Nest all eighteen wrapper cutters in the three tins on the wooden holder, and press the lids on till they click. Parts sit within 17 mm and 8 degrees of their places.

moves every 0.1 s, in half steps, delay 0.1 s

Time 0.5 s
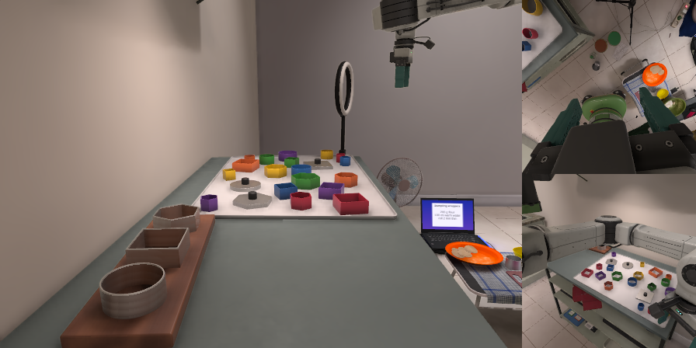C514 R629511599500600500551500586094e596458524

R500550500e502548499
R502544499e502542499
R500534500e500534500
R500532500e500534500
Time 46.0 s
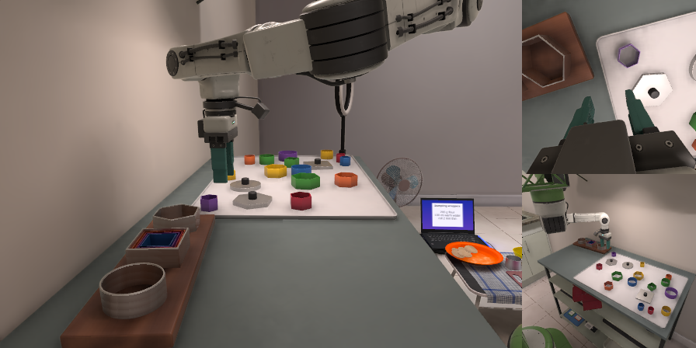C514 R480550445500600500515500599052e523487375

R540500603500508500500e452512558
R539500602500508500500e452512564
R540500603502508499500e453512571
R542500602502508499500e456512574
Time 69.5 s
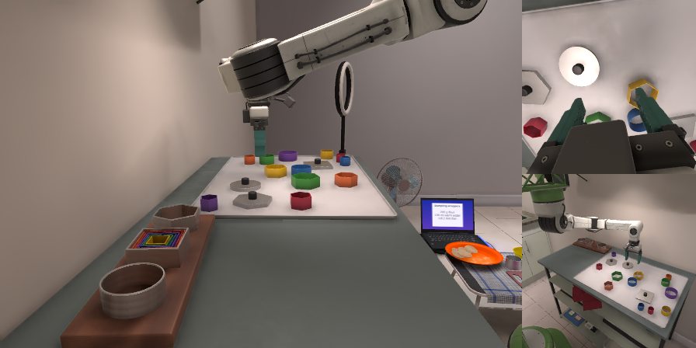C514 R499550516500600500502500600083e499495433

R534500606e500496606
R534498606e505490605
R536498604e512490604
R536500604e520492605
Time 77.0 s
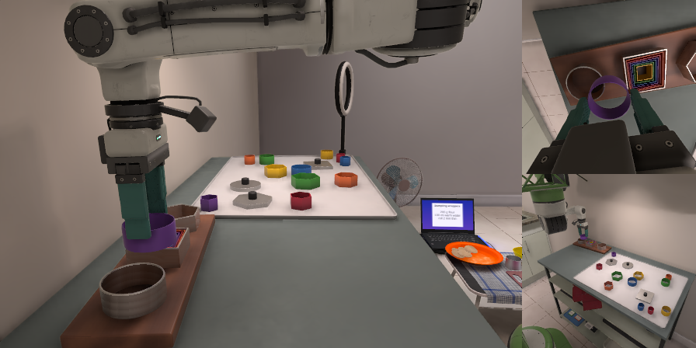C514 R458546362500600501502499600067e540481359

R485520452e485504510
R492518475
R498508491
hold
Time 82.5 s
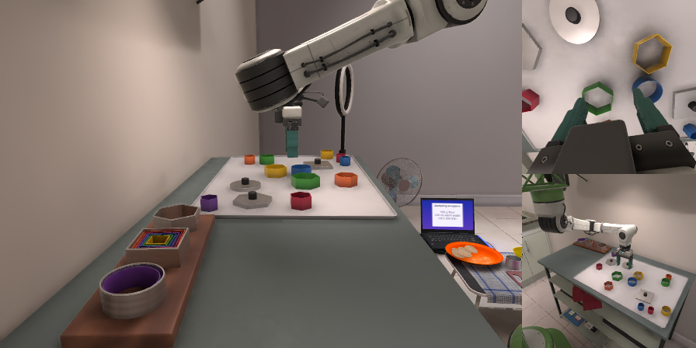C514 R522550510500600500502500600075e501500430

R536524583
R527538564
R515542538
R506536516
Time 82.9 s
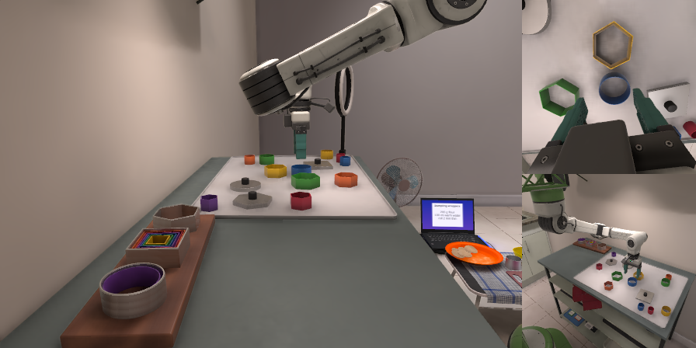C514 R528558524500600500502500600075e503504445

R501520504
hold
hold
hold
R503514500
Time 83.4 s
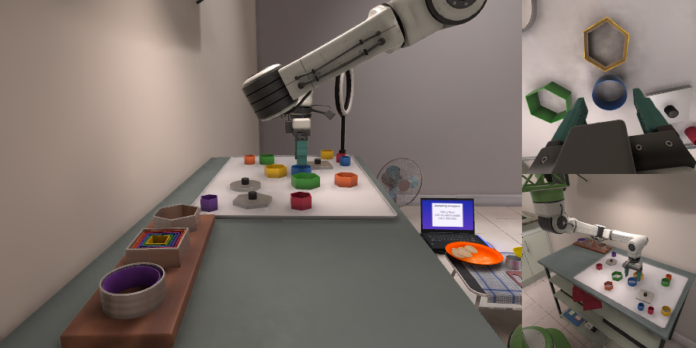C514 R528560524500600500502500600075e504506445

R503526500
R501526502
R500516500
R500508500
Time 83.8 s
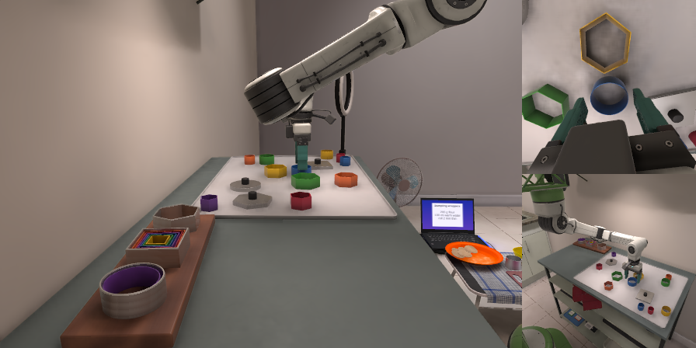C514 R528565525500600500502500600075e505508445

hold
R500500500
hold
R502500499500500500483
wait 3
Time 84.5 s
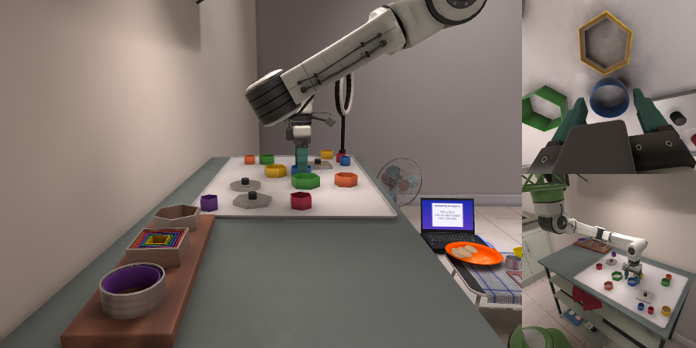C514 R528566524500600500502500600075e505508445

hold
hold
hold
hold
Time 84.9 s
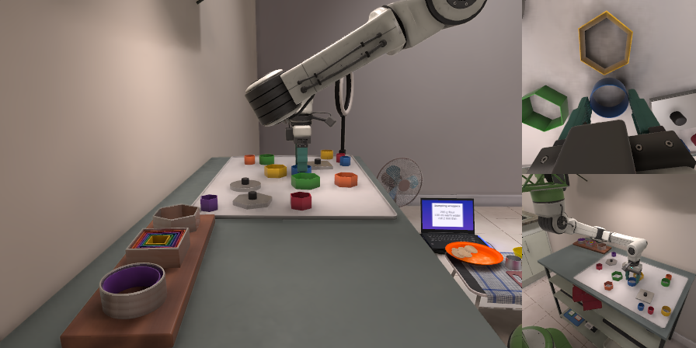C514 R528565524500600500502500600061e505508445

R500494500500500500496e495490504
R500474500
R500448500
R496428490
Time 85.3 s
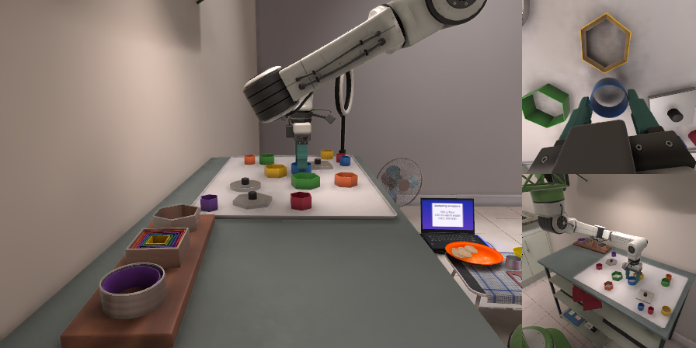C514 R528560524500600500502500600059e504505445

R490420474
R474436443e483466448
R463460415e489474411
R457482399e501486390
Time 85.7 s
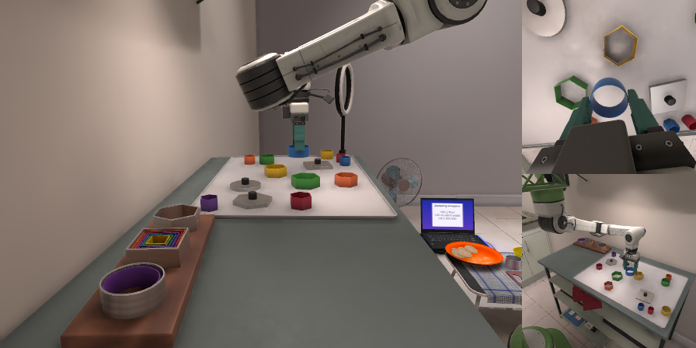C514 R523547513500600500502500600059e501499434

R457494397e513492385
R456500395e522492385
R456500395e528490387
R457500397e535488389
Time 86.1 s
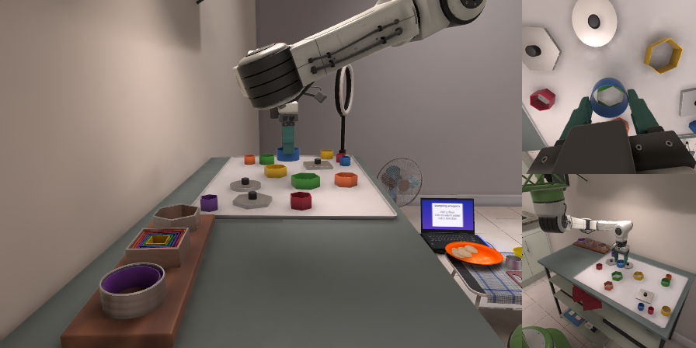C514 R514546491500600501502499600059e505497409

R457500397e542484394
R457498397
R456498395
R456500395
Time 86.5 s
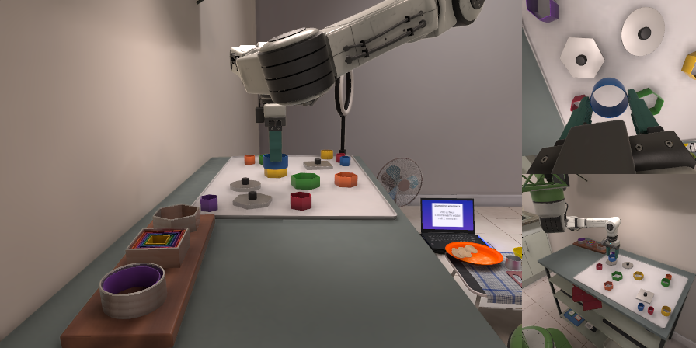C514 R504546469500600501502499600059e515494387

R456500395e558474417
R457498397
R457498397
R456500398
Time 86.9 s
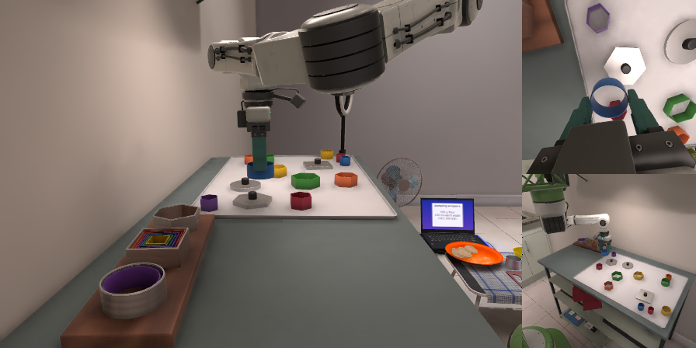C514 R495546447500600500502500600059e528490371

R454500396
R456498395e550478456
R457498397e543478465
R457498397e540482470
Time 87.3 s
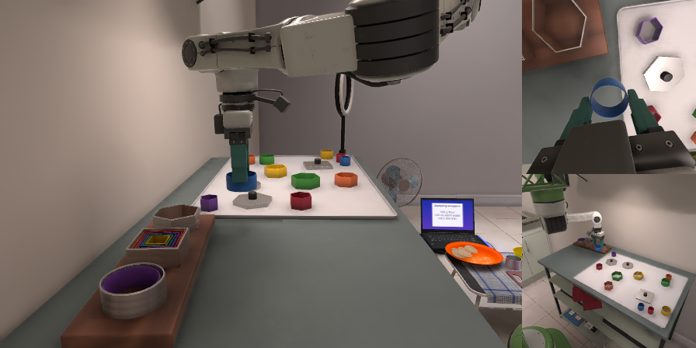C514 R485546424500600500502500600059e539486361

R456500395e535488477
R456498395e528486481
R456498398e519484486
R456498398e515488490
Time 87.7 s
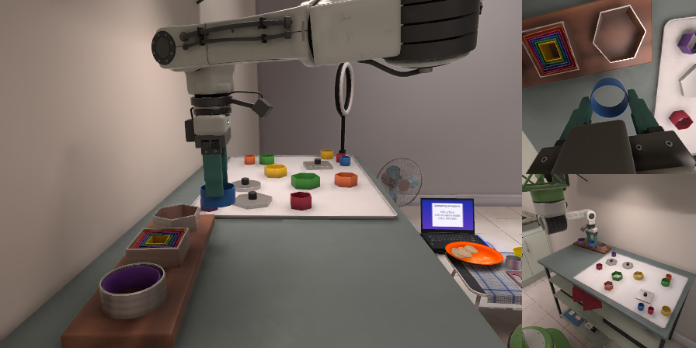C514 R476546402500600500502500600059e545483357

R457500397e508488493
R457500397
R456498395
R456498395
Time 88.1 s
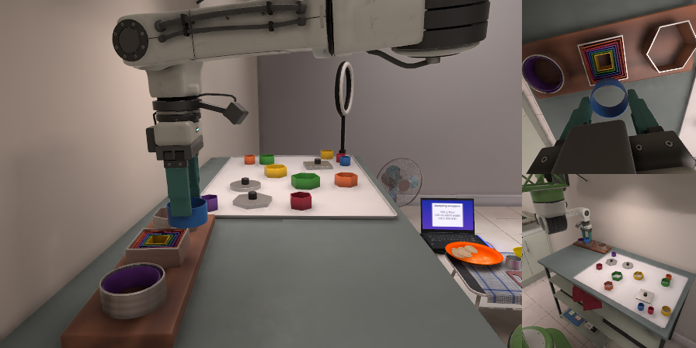C514 R466546380500600500502499600059e545482357

R457500399e481490509
R460504410e474490512
R465508421e471494515
R475516445
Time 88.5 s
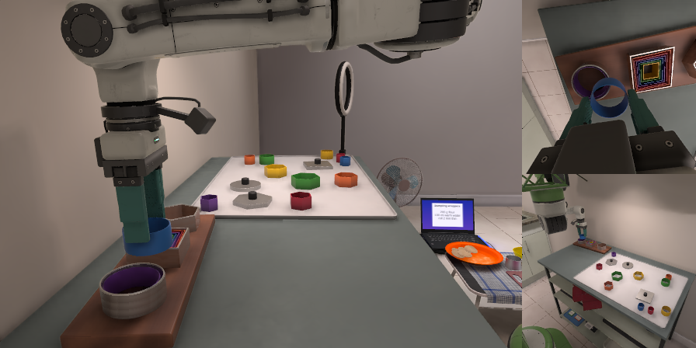C514 R458547360501600501502499600059e540480359

R485520468
R492514488
R497506497
R500500500498500501500
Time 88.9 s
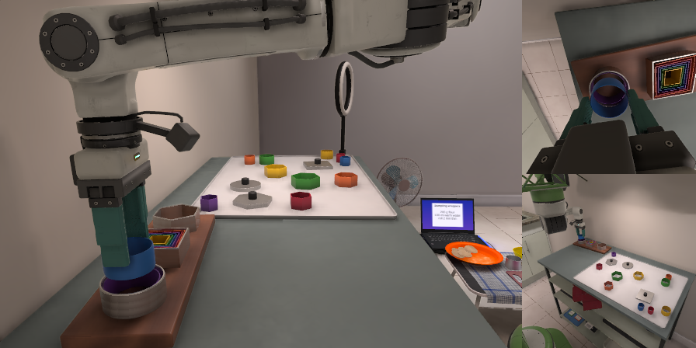C514 R456550355500600500502500600059e538481361

hold
R500500500
R501508502
R503518500
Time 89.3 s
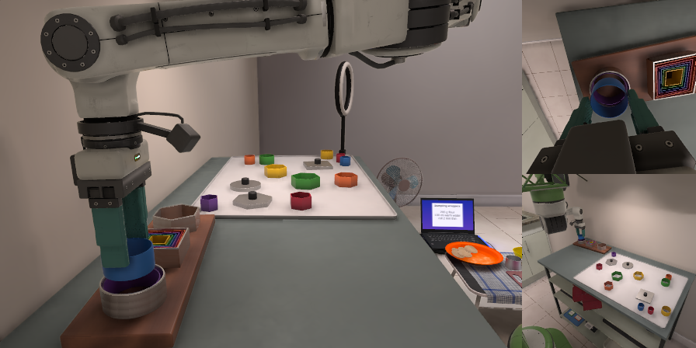C514 R456550355500600500502500600059e538482361

R503522500
R500522500
R498522501
R500522500
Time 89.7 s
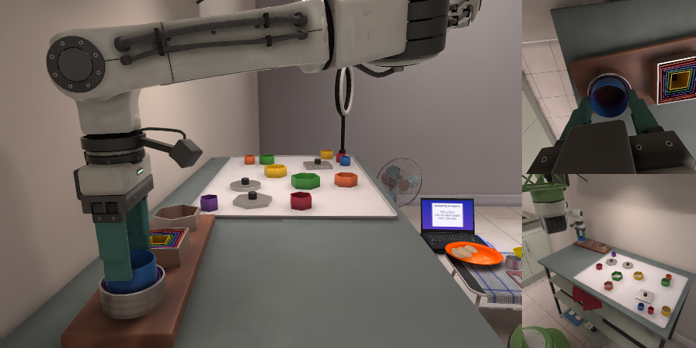C514 R456555356500600500502500600059e538484362

R502518499
R500514500
hold
hold
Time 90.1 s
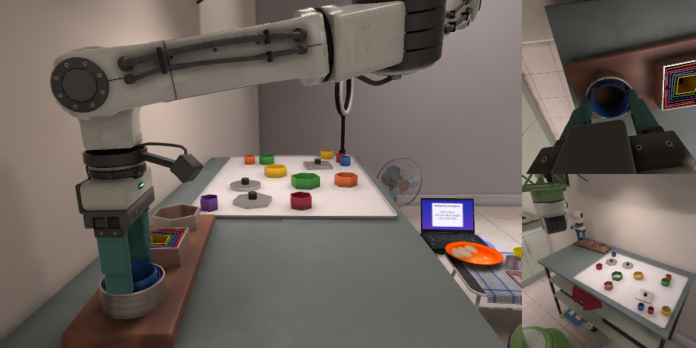C514 R456559355500600500502500600059e537486362

hold
R500500500500500500508
hold
hold
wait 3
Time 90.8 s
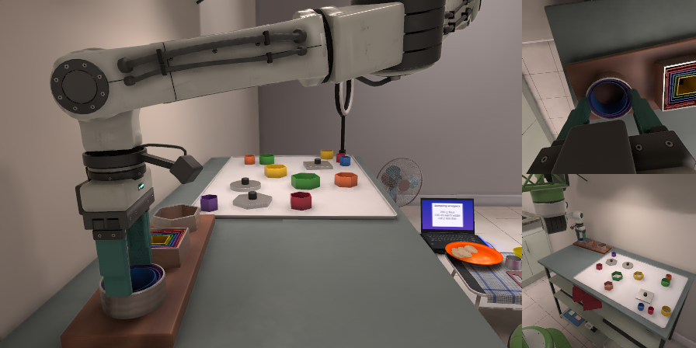C514 R456559355500600500502500600067e537486362

R501486504
R504464510
R507452529e514472485
R513462558
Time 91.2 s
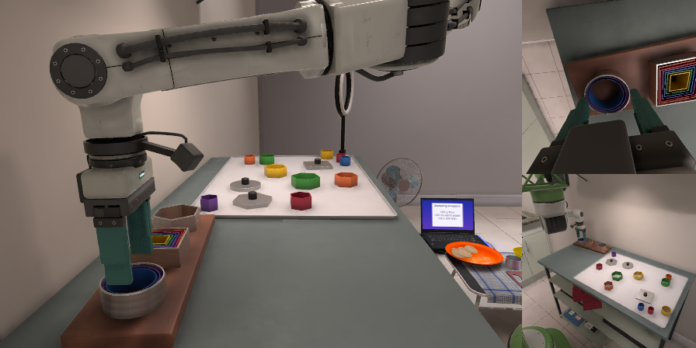C514 R457553358500600500502500600067e539483361

R519478585
R522490601
R523498608e504504499
R523500611e495504504
